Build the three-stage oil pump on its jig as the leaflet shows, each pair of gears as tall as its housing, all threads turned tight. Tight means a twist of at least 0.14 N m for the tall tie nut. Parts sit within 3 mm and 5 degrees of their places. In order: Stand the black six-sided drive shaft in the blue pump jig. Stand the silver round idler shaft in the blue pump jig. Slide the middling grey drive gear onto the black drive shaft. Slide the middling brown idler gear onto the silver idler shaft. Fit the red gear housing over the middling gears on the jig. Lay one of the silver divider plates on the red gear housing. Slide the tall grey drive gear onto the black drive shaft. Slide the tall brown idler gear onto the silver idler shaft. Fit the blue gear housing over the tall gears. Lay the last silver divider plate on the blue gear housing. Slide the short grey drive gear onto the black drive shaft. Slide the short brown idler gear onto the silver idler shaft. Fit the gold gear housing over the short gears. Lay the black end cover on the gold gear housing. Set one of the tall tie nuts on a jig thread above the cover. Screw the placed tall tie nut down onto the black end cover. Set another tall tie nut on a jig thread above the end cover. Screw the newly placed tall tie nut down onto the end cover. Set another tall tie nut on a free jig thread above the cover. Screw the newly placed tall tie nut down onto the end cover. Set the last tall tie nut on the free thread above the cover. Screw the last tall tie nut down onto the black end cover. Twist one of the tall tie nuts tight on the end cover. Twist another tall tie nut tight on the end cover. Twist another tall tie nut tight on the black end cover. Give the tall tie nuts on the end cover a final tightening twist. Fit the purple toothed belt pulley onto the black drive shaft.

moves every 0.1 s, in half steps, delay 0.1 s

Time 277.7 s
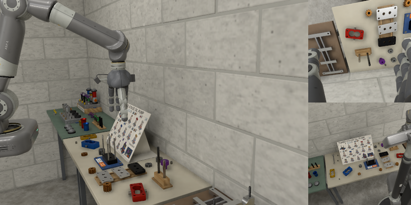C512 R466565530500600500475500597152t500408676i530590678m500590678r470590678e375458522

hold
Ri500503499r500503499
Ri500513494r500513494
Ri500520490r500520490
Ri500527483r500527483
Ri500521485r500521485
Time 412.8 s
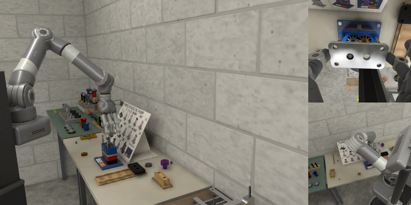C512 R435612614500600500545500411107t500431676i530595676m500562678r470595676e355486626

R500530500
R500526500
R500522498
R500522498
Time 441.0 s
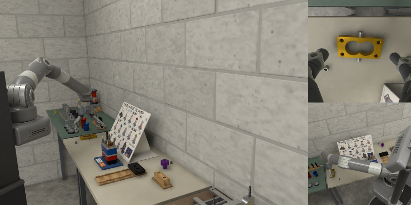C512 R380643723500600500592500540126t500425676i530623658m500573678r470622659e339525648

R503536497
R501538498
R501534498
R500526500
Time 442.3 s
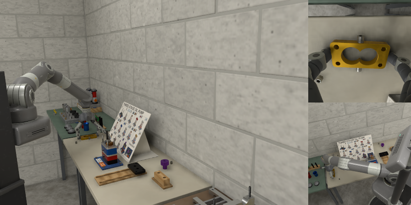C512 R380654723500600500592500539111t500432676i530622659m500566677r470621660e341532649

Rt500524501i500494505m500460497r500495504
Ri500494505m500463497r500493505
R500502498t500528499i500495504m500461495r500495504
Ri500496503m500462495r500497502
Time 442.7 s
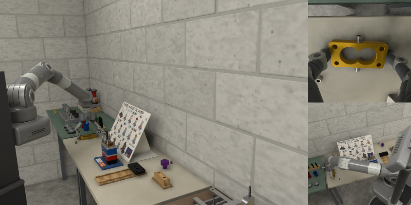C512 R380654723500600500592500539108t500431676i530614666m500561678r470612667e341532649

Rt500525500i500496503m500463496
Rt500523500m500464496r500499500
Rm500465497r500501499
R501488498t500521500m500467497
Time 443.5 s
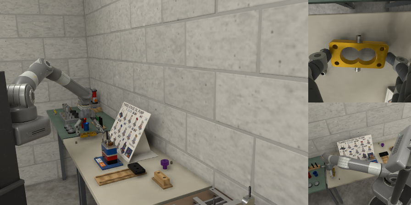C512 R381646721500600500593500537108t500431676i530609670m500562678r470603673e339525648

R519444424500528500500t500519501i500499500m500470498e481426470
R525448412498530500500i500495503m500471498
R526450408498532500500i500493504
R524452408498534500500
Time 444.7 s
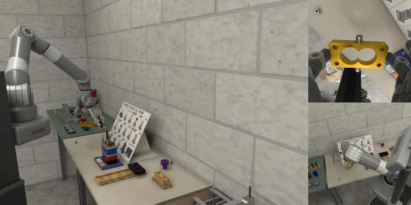C512 R395613663500600501594500466107t500432676i530596676m500562678r470603673e330482620

R537462411498534500500
R549472419496534501500
R562484424496534501500
R573494427498534499500
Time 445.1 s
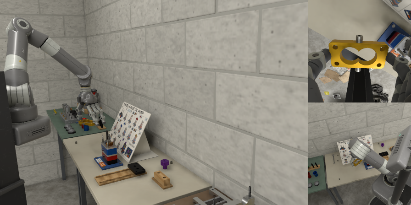C512 R403604643500600501582501443107t500432676i530595676m500562678r470603673e333474612

R578500428500536498500
R580502430500536500500
R581502432498534500500
R578502437498532499500
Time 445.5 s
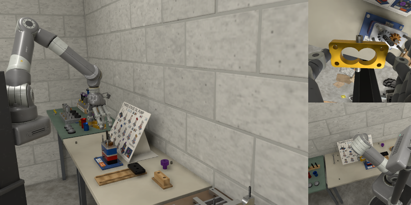C512 R420604627499600501563501423107t500432676i530595676m500562678r470603673e343475614

R569502443500528498500e549522524
R548500458500520498500e535518517
R520500481
R503498497500502498500
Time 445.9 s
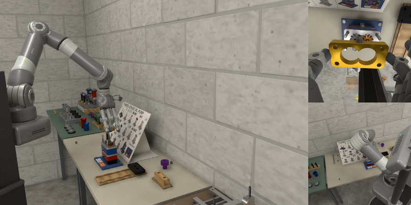C512 R435605615500600500546501411107t500432676i530595676m500562678r470603673e354479619

hold
hold
R500500500
R500502500
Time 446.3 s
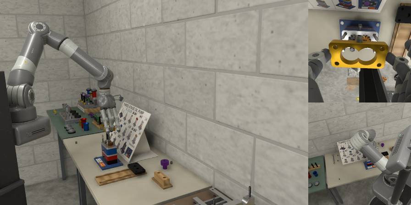C512 R435605614500600500545500411107t500432676i530595676m500562678r470603673e354479619

R500516498
R501532498499500502500
R501538498
R501538498
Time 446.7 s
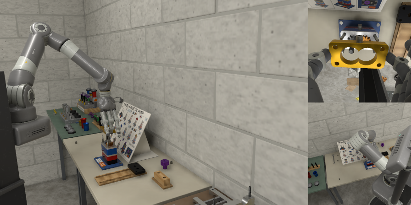C512 R435607614500600500545500411107t500432676i530595676m500562678r470603673e356481621

R500530498
R500520498
R500514500
R500512500
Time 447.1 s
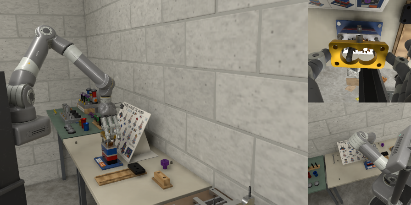C512 R435615614499600499545500411107t500432676i530595676m500562678r470603673e360484624

hold
hold
hold
R500516500
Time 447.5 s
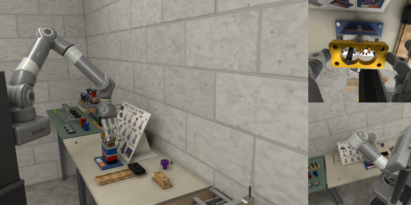C512 R435617614499600499545500411107t500432676i530595676m500562678r470603673e361485624

R500532500
R500534500
R500526498
R500522498
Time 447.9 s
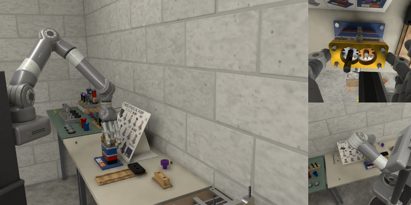C512 R435623614499600499545500411107t500432676i530595676m500562678r470603673e363488626

R500518500
R500510500
hold
hold
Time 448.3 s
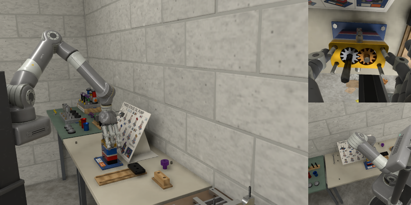C512 R435627614499600499545500411107t500432676i530595676m500562678r470603673e365490628

R500502500t500514501m500479500r500503499
Rt500499500m500499500r500501500
Rt500498500m500501500
Rt500498500m500502500
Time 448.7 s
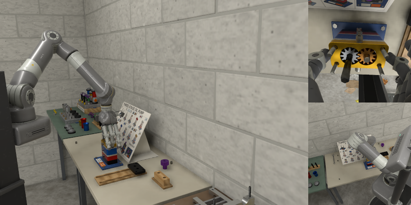C512 R435627614499600499545500411109t500431676i530595676m500563678r470605673e365490628

Rt500497500m500503500
Rt500496500i500502499m500504500r500502499
Ri500504498m500504500r500503498
Rt500497500i500515492m500507500r500512492
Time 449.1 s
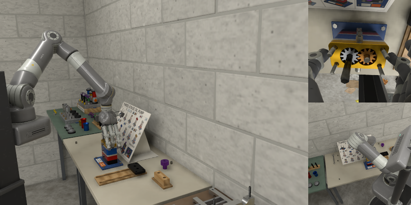C512 R435627614499600499545500411118t500426676i530596676m500567678r470603673e365490628

Rt500499500i500520488r500513491
Ri500519488r500509493
Ri500515489r500507495
Ri500509493r500508493
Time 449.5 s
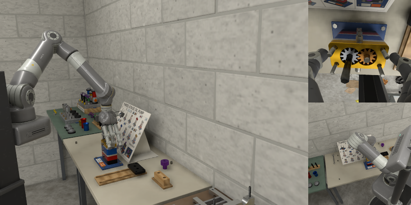C512 R435627614499600499545500411125t500425676i530617663m500573678r470615665e365490628

Ri500506495r500509493
R500486500
R500460500
R502440500
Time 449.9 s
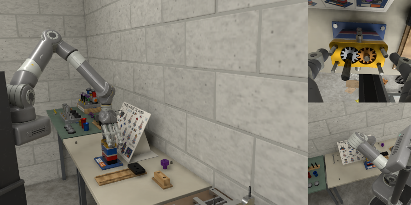C512 R435625614499600499545500411125t500425676i530624657m500573678r470624658e365489627

R506430499t500499500
R517438502502500500500t500500499
R536458504501500498500
R556488501501500496500
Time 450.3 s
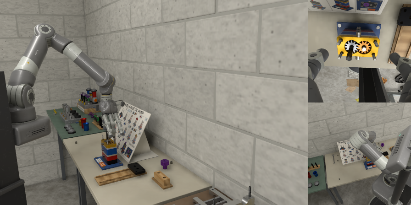C512 R438611614500600501545500411125t500425676i530624657m500573678r470624657e360482621

R575516503503500495500
R582536497503500493500e565540522
R577542486504500493500e566542517
R564546468504500491500t500500501e566532503
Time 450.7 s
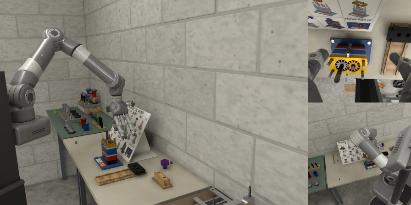C512 R455615614504600502545500411125t500425675i530624657m500573678r470624657e370487624

R554548448504500491500e565520489
R542548433506500490500e565514479
R535550422506500490500e567510470
R530550419504500489500
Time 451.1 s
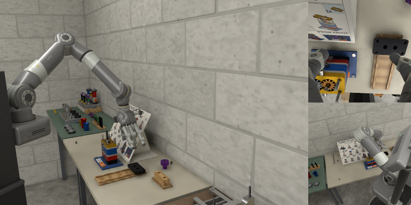C512 R466626602510599506545501411125t500425676i530624657m500573678r470624657e385493623

R530550419504500489500
R529546421504500491500
R526542428504500493500
R517530449503502493500
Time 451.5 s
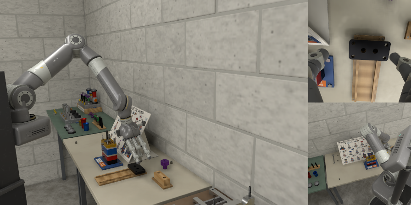C512 R473637584516598509546500411125t500425676i530624657m500573678r470624657e401496614

R507512478
R499500496500500498500
hold
R500500500
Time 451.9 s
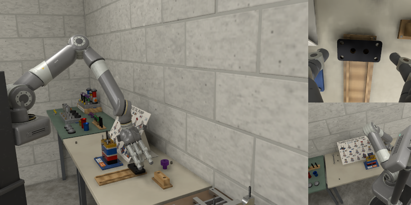C512 R474640580519598509545500411125t500425676i530624657m500573678r470624657e407498610

R500508500
R500522500
R500534500
R498538500
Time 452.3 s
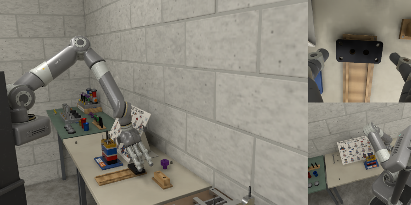C512 R475643580519598509545500411125t500425676i530624657m500573678r470624657e408499610

R498536500
R498530499
R500520498
hold
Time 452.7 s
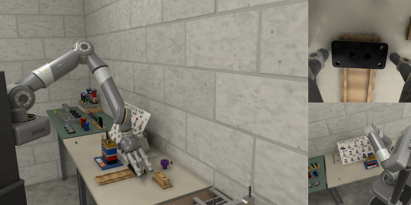C512 R474650579518598509545500411125t500425676i530624657m500573678r470624657e412505610

hold
hold
Rt500508500m500491500
Rt500512500m500488500
Rm500488500
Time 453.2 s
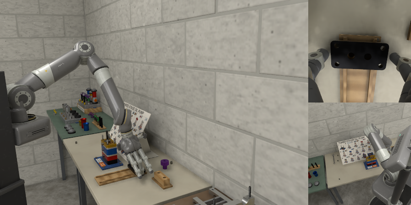C512 R474651579519598509545500411122t500426676i530624657m500571678r470624657e413505610

Rt500502500m500499500
Rt500503501i500497502m500485501r500497502
Rt500513501i500493506m500470499r500494505
Rt500522501i500492506m500460497r500492506
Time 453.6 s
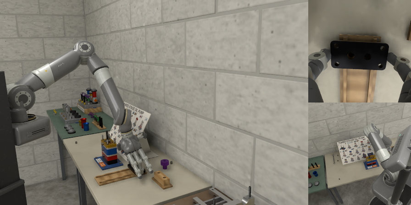C512 R474651580519598509545500411111t500431676i530623658m500565678r470623658e413505610

Rt500524501i500492506m500464497r500492506
Rt500529499i500492506m500461495r500492506
Rt500528499i500492505m500462495r500492505
Rt500526500i500492505m500463496r500492505
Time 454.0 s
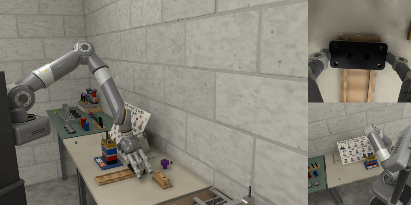C512 R474651580518598510545500411107t500431676i530613666m500562678r470613666e413505610

Rt500524500i500492505m500464496r500492505
Rt500523500i500492505m500465496r500492505
R499488502t500522500i500492505m500467497r500492505
R496464509t500521500i500491504m500468497r500491504
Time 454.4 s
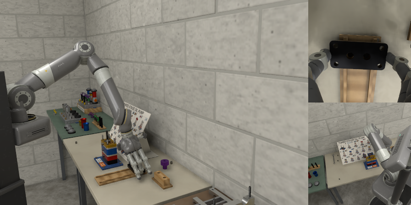C512 R474651580518598509545500411107t500431676i530603672m500562678r470603672e413505610

R488442519
R481430531t500520500i500496502m500469497r500496502e444450515
R473428543t500520500e433450520
R467430553t500526500m500461496
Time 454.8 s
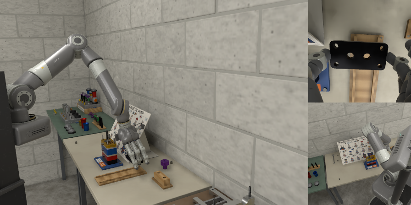C512 R471638585519598510545500411108t500432676i530595676m500562678r470595676e404497612

R465432560t500527500m500460495
R463432562m500459495
R463432562
R463432562
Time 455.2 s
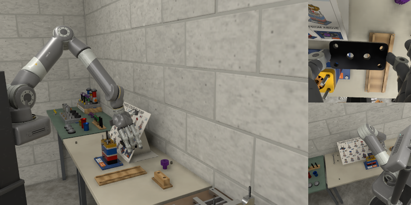C512 R463622598519598509545500411107t500432676i530595676m500562678r470595676e387486615

R460436559
R457440555
R451450544
R439464531e427476488
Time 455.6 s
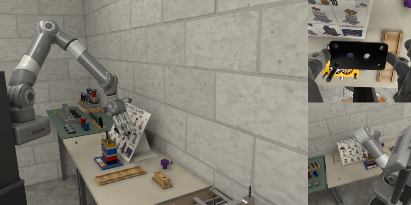C512 R455610610519598509545500411107t500432676i530595676m500562678r470595676e368478615

R425480513e430476482
R414494502
R412504492
R420506490
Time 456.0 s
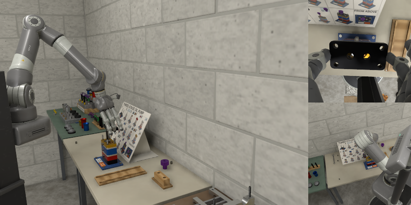C512 R439605614519598509545500411107t500432676i530595676m500562678r470595676e352472610

R443504493
R475502498
R496500499
hold
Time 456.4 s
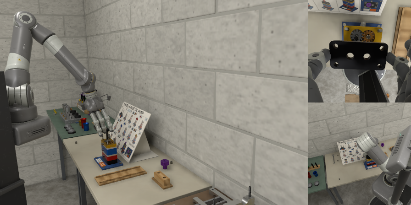C512 R426606612519598509545500411107t500432676i530595676m500562678r470595676e344468605

hold
R515502503
R532506507
R539508507
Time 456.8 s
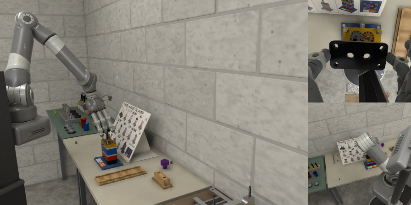C512 R428606612519598509545500411107t500432676i530595676m500562678r470595676e345468606

R532508507
R519508504
R508510500
R504512501
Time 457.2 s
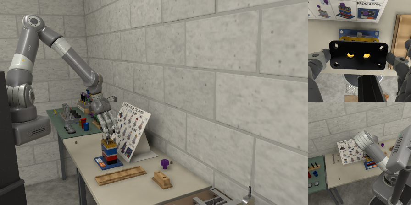C512 R434609614518598509545500411107t500432676i530595676m500562678r470595676e351471610

R502510500
hold
R498500499
hold
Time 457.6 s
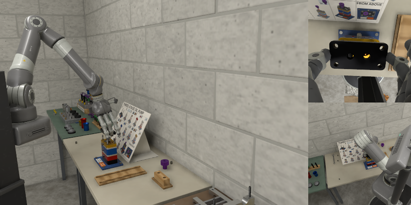C512 R435611614518598509545500411107t500432676i530595676m500562678r470595676e353472611

R500500500
R502502500
R500512500
R500526500
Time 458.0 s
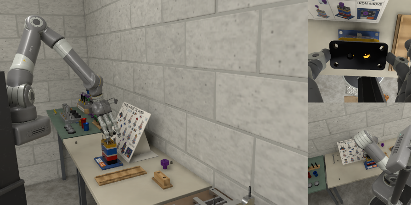C512 R435611614519598509545500411107t500432676i530595676m500562678r470595676e353472611

R500530500
R500528500
R498524500
R500520498
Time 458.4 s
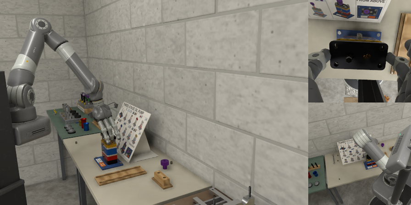C512 R435618614518598509545500411107t500432676i530595676m500562678r470595676e358475614

R500520500
R500520500
R500516500
R498514499
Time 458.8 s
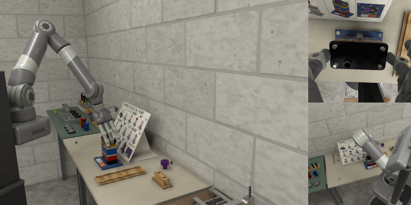C512 R435623614518598509545500411107t500432676i530595676m500562678r470595676e361477616

hold
R500500500
R500500500
hold
Rt500521501m500469498
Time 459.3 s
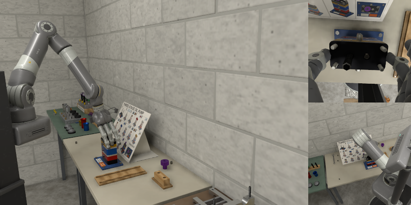C512 R435624614519598509545500411107t500432676i530595676m500562678r470595676e362478617

R500500500t500507501m500489501
Rt500499500m500501500
Rt500498500m500502500
Rt500497500m500503500
Rm500502500
hold
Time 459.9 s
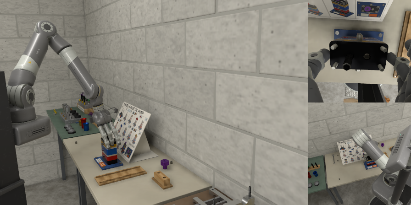C512 R435624614519598509545500411113t500429676i530595676m500565678r470595676e362478617

Ri500509496m500505500r500508496
Ri500517491m500506500r500517491
Ri500518489r500520488
Ri500515490r500516489
